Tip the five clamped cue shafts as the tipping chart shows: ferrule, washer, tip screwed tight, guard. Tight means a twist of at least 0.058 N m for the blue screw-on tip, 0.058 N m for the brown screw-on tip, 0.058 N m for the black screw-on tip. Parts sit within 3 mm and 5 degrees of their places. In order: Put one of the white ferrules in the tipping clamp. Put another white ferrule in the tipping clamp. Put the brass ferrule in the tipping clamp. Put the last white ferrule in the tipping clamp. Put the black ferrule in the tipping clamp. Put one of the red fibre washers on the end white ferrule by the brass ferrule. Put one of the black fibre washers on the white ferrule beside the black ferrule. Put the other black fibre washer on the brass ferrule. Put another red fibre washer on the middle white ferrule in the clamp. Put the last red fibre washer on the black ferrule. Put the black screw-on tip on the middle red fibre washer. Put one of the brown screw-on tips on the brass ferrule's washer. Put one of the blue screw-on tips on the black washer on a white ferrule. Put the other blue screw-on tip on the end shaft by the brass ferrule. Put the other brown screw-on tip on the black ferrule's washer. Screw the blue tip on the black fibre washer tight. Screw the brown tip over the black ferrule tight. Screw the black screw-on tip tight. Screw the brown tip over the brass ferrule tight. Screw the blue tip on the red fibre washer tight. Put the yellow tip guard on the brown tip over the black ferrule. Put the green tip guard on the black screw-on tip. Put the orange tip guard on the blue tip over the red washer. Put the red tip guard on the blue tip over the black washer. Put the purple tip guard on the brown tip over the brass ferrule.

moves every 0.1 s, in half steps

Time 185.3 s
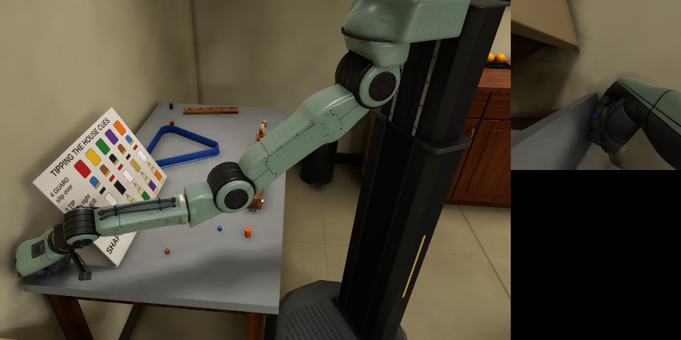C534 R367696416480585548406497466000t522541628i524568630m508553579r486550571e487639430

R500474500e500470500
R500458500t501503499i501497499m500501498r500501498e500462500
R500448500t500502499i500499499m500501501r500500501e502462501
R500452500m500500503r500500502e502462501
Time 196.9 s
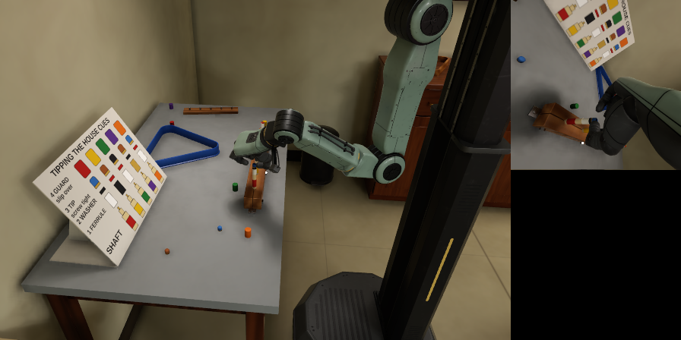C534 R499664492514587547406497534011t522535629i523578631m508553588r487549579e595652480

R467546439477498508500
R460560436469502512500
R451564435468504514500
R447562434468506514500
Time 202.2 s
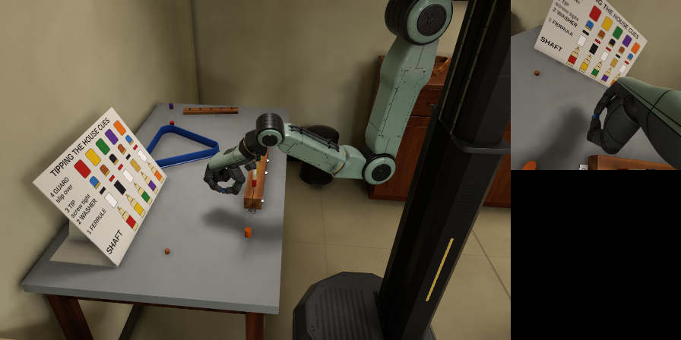C534 R478673475496600501407496537001t522541628i525568631m508554575r486551567e588652479

R520456591
R523462594
R528468594
R532472595
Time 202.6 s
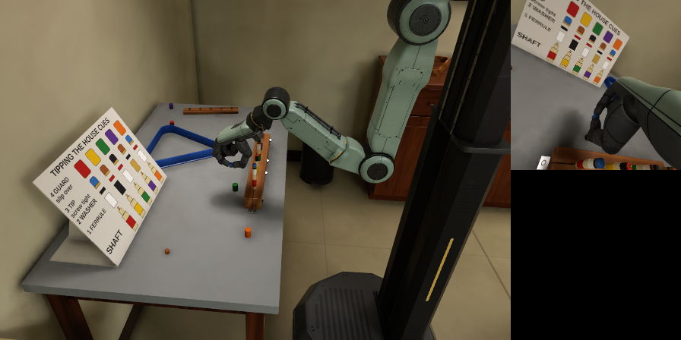C534 R483664495496600501407496537001t522541628i525568631m508554575r486551567e589652481

R537478596
R538484594
R541488594
R541492597
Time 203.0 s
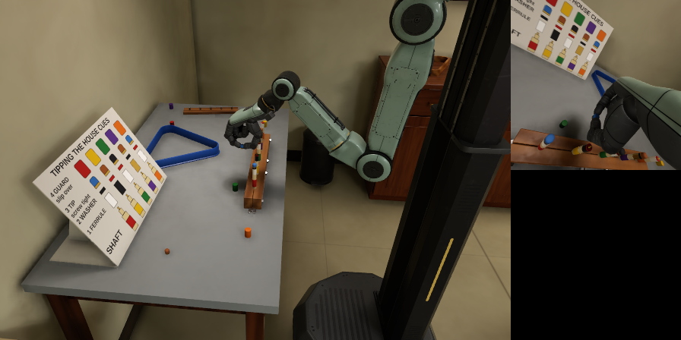C534 R491660514496600501407496537001t522541628i525568631m508554575r486551567e589652482

R538492597
R537494596
R535496597
R531498600
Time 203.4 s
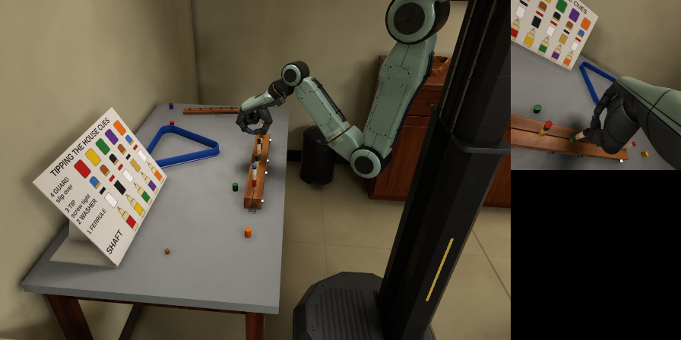C534 R500658538496600501407496537001t522541628i525568631m508554575r486551567e587652487

R529500600
R526502600
R523506601
R519510593
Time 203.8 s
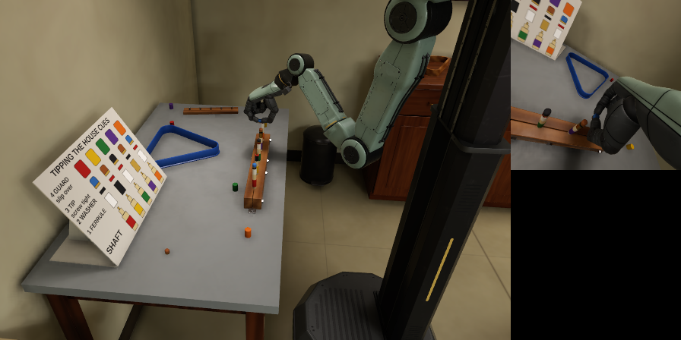C534 R506659560496600501407496537001t522541628i525568631m508554575r486551567e582650497

R515514578
R512516555
R506518532
R501514516
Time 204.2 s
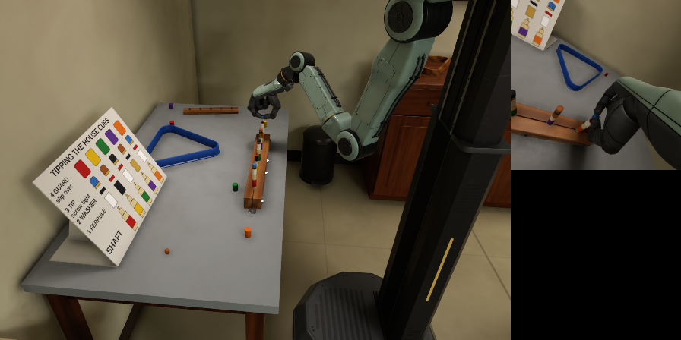C534 R508663574497600501407497537001t522541628i525568631m508554575r486551567e580648503

R499510504t502505499i501495497
R500506500
hold
R500500500
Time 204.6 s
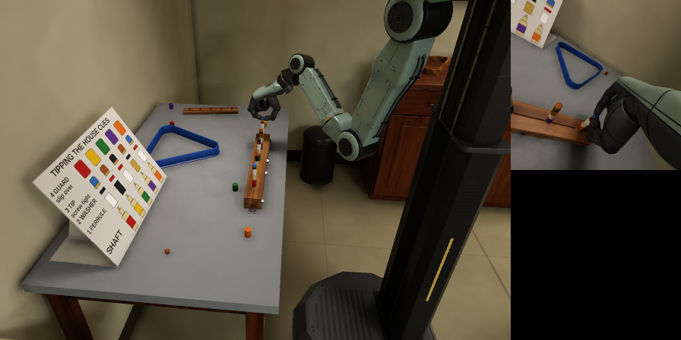C534 R508664574497600501407497537001t523541629i525568630m508554575r486551567e581648503

hold
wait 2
R499500502
R498502503
R498504503
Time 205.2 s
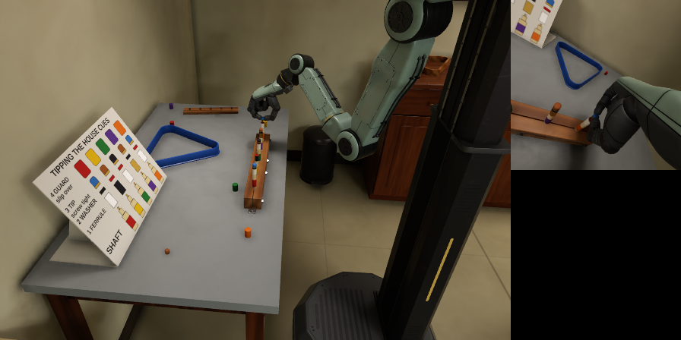C534 R508665575497600501407496537001t523541629i525568630m508554575r486551567e580648503

R499504502
R500504500
R501506498
R501506498
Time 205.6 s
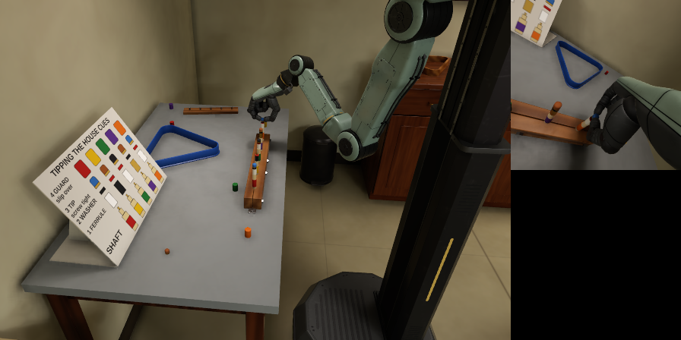C534 R508666575497600501407497537001t523541629i525568630m508554575r486551567e580648503

R500506500
R500506500
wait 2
R499504502t500503499i500497499
Rt500500501i500499500
R500504500t500499500i500501500
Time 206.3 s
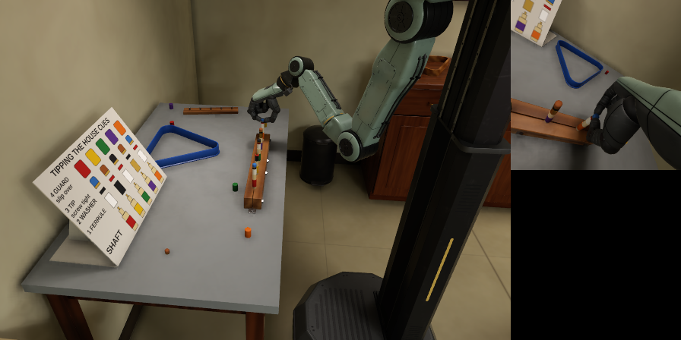C534 R508667575497600501407496537002t523540629i525568630m508554575r486551567e581649502

Ri500501500
Rt500499500i500501500
Rt500499500i500502500
Rt500495501i499506500m500500501r500500501
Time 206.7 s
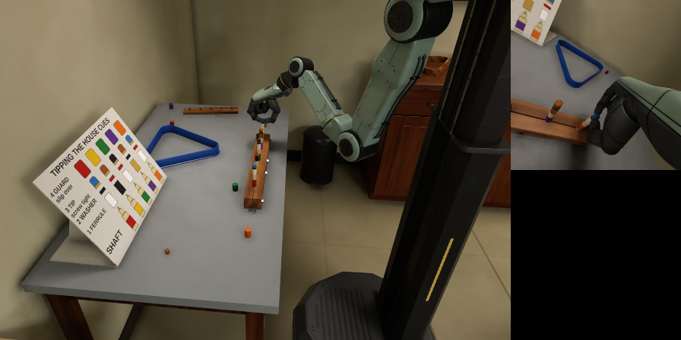C534 R508667575497600501407496537004t523539629i525569630m508554575r486551567e581649502

R500498500t500492500i499509500m500499506r500498506
R498486496t500495500i499507500m500499507r500497508
R494470491500498500500t500500499m500500507r500497508
R487460473500496500500m500500507r500499506
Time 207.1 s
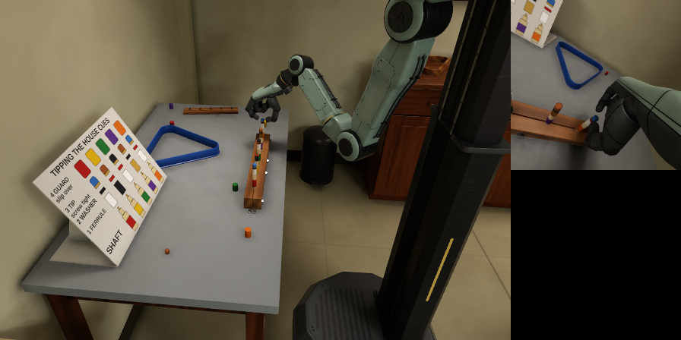C534 R508664574497600501407496537013t522533629i523578630m508553582r487548575e580648503

R479458450500492500500m500500506r500500504
R470470426500488500500m500499505r500501503
R465486413498488499500
R461500407498488499500r500500501
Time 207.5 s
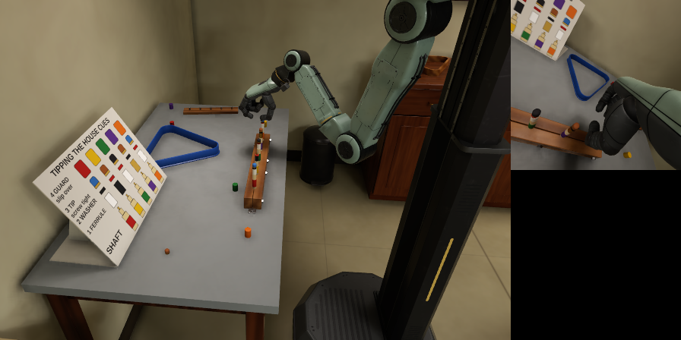C534 R502657559497600501405497530012t522534629i523578630m508552589r487549579e579649499

R460508409499488502500
R458514408499490502500
R458518408500490500500
R457520407499490502500
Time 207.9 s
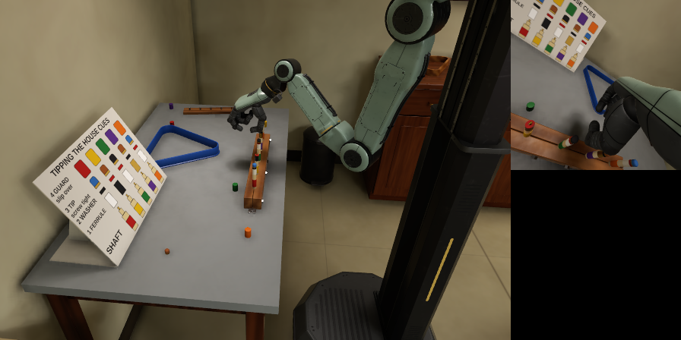C534 R494660541497600501403497523011t522535629i523578630m508552589r487548580e581651491

R455522408497492500500
R456524411497494500500
R455526413499494502500
R455528413
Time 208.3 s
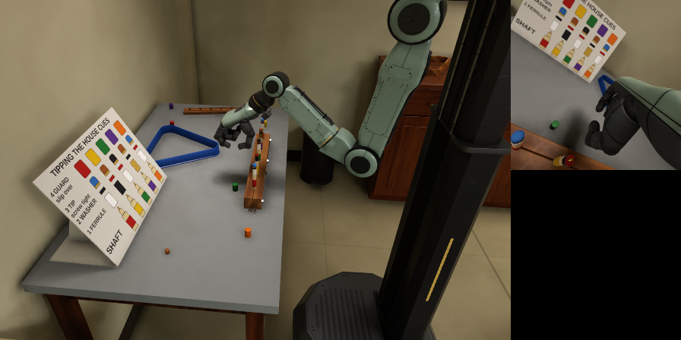C534 R483665518497600501401497517011t522535629i523578630m508552589r487548580e583651486

R454530414499496502500
R452532413499494502500
R452530413
R452528413499496502500
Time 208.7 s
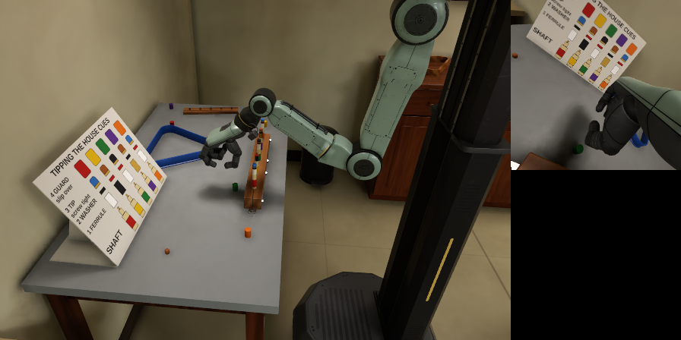C534 R472672499497600501401497514011t522535629i523578630m508552589r487548580e581651483

R452524413499496502500
R452520413499496502500
R453518411499496502500
R453512409499496502500
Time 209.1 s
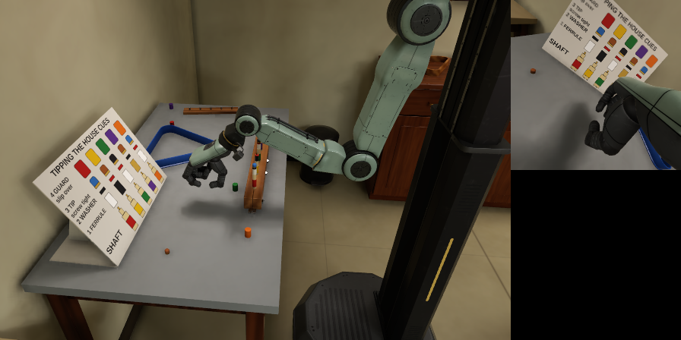C534 R462677480497600501401497511011t522535629i523578630m508552589r487548580e575650480

R454508407499494502500
R454502407499494502500
R455496408499494502500
R455494408499492502500
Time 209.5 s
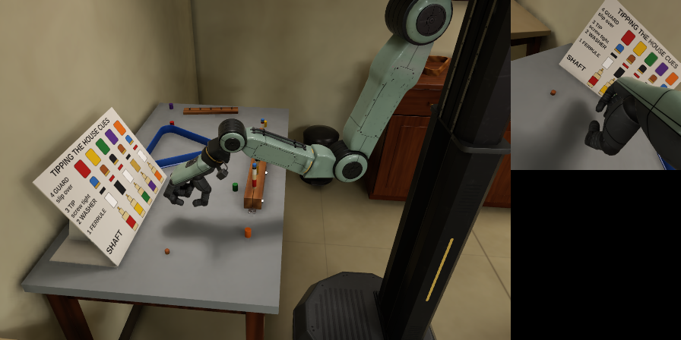C534 R453678461497600501400497507011t522535629i523578630m508552589r487548580e565648475

R455498408499492502500
R459514411499492502500
R464530420499490502500
R474546441497490500500
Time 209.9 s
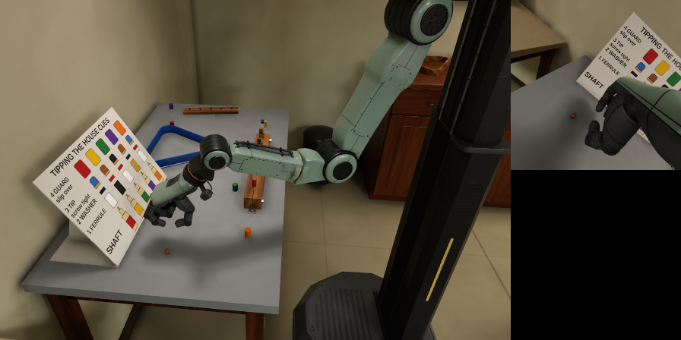C534 R443681439497600501400497500011t522535629i523578630m508552589r487548580e555643468

R484552468499492502500
R492546487499494502500
R500532497
R502518501
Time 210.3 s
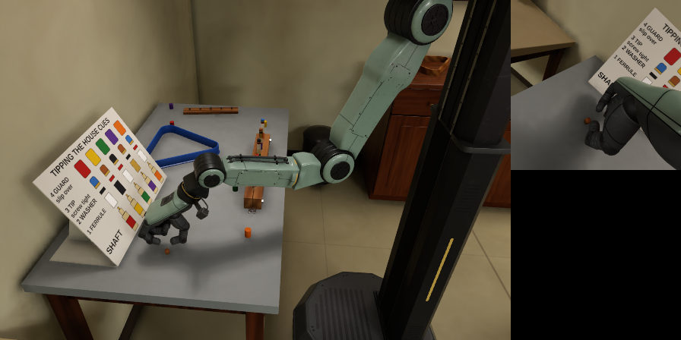C534 R441690434497600500400497495011t522535629i523578630m508552589r487548580e554643467

R499510502
R499504502
hold
hold
R500500500
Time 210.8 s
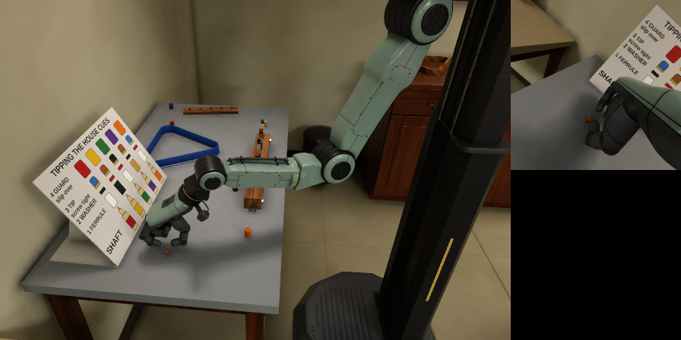C534 R441692434496600500400496496011t522535629i523578630m508552589r487548580e554643467

R500502500
R500508497
R501514496
R500518497
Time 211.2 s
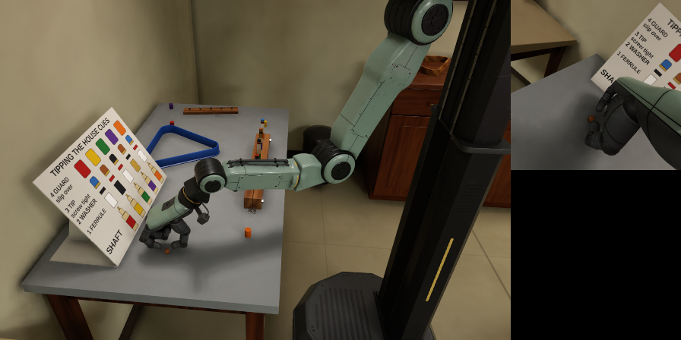C534 R441694434496600500400496495011t522535629i523578630m508552589r487548580e554643467

R500520500
R501518498
R501514498
R500508500
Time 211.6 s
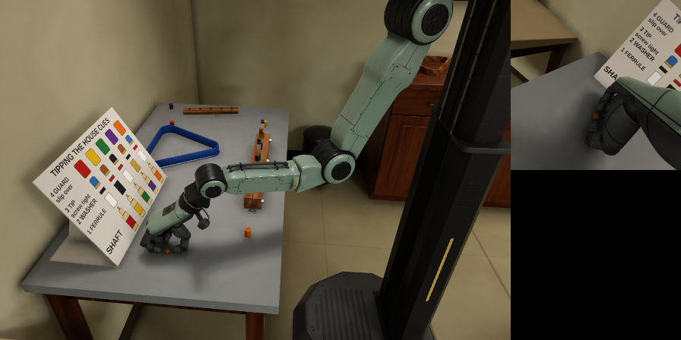C534 R441698433496600500400496496011t522535629i523578630m508552589r487548580e554643467

R500504500
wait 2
Rt500503500i500497500
Rt500504500i501495500
Rt500504500
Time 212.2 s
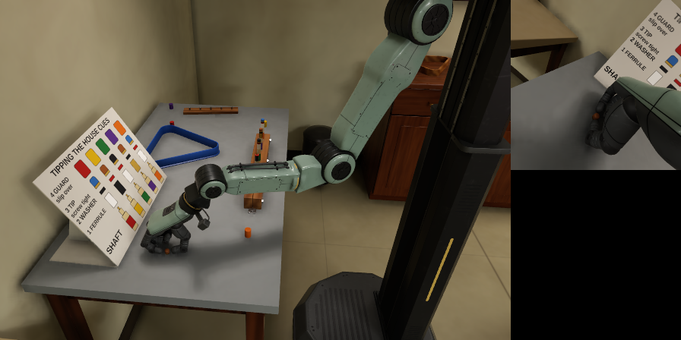C534 R441698433496600500400496496008t522537628i524576630m508552589r487548580e554643467

Ri501495500
Rt500502500i500495500
hold
Rt499502500i500495500
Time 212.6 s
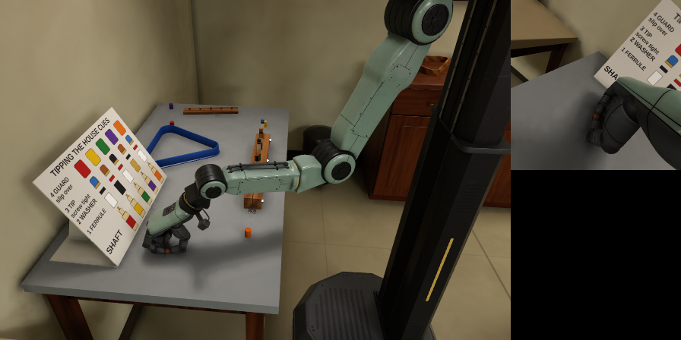C534 R441698433496600500400496496002t523539628i524570630m508552589r487548580e555643467

Rt500499500i500500501
Rt500500499i500499499
Rt501503498i501497498m500500497r500500497
Rt501504498m500500496r500500496
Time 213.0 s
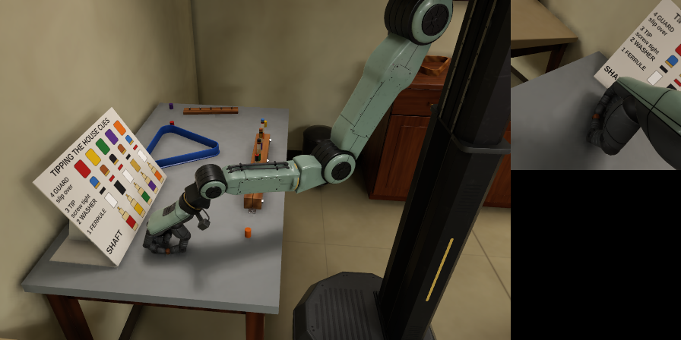C534 R441698433496600500400496496002t522539628i525569630m508552589r487548579e555643467

Rt501505499i501496499
Rt500505499i500496499m500500496r500500497
Rm500500496r500500497
Ri500495498m500500496r500500497
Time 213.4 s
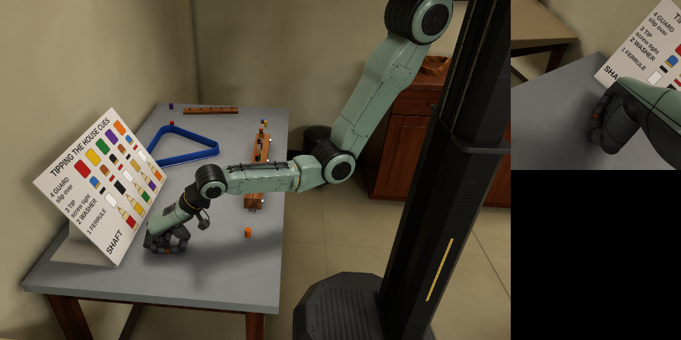C534 R441698433496600500400496496000t522541628i525568630m508552583r487548574e555643467

Ri501495498m500500496r500501497
Rm500500496r500501497
hold
Rm500501497r500501497
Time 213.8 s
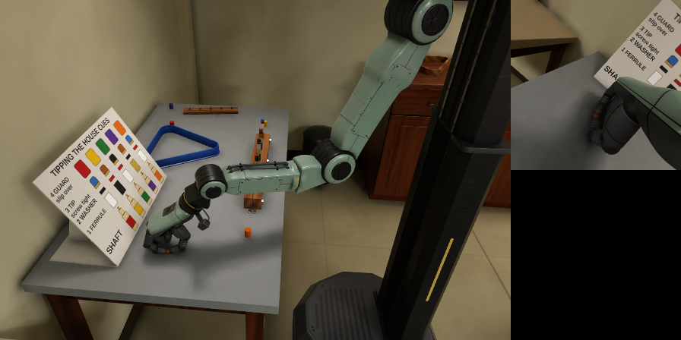C534 R441698433496600500400496496000t522541628i525568630m508552578r487549571e555643467

R499502502
hold
Rt501505498m500501499r500502498
hold
R500502503
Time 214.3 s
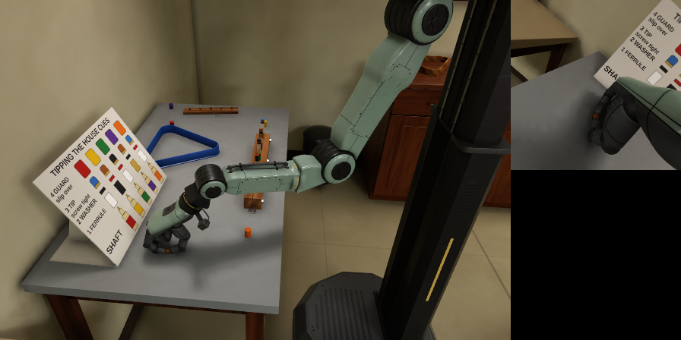C534 R441698434496600500400496496001t522541628i525568630m508554576r486552567e554643467

R500498503
R504484508
R513470517
R526462532500494500500
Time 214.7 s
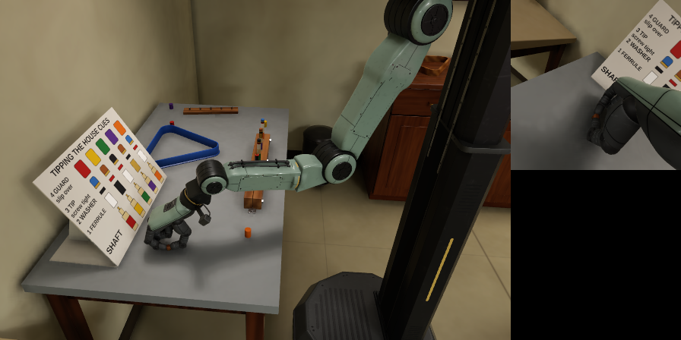C534 R442694436496600500400496496001t522541628i525568630m508554576r486552567e556644468

R539464548500486500500
R549468562500484500500
R556472573501486498500
R558472577501492498500
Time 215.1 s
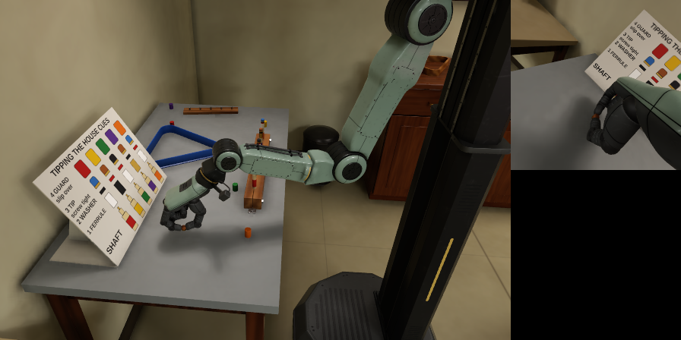C534 R452687449496600500401496485001t522541628i525568630m508554576r486552567e566648474

R557468574
R557462574500502497500
R556458573500506497500
R554454569501510498500
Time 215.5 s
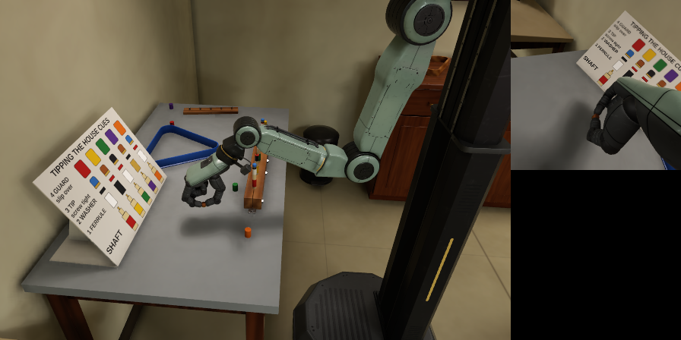C534 R465679465496600499401496486001t522541628i525568630m508554576r486552567e578651479

R554452569501512498500
R554450569501512498500
R554450569501514498500
R555456570502512497500
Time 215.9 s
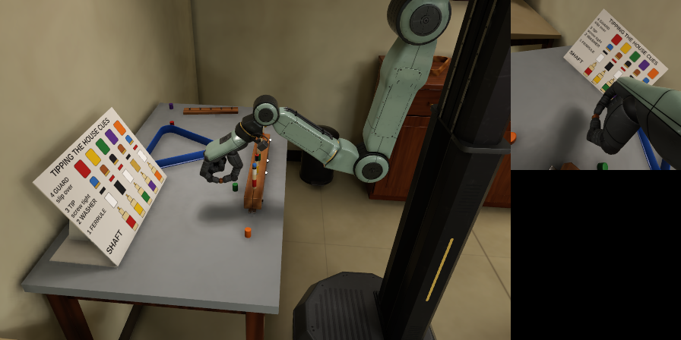C534 R477668480495600499400495496001t522541628i525568630m508554576r486552567e585652481

R557462574501510496500
R558468577500508497500
R557476578501506498500
R558488580501502498500
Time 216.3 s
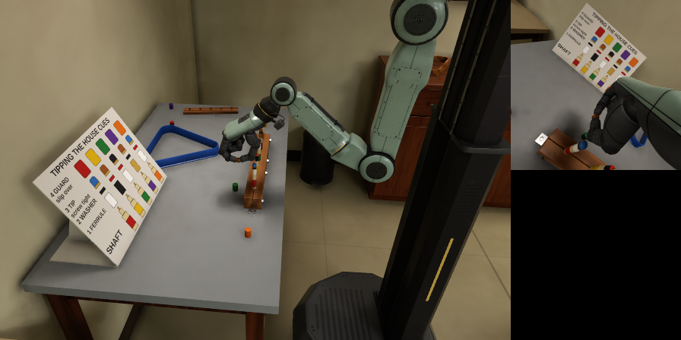C534 R488661494496600499400496501001t522541628i525568630m508554576r486552567e591652481

R558498580501496498500
R551506569501492498500
R540510557501492498500
R526516539
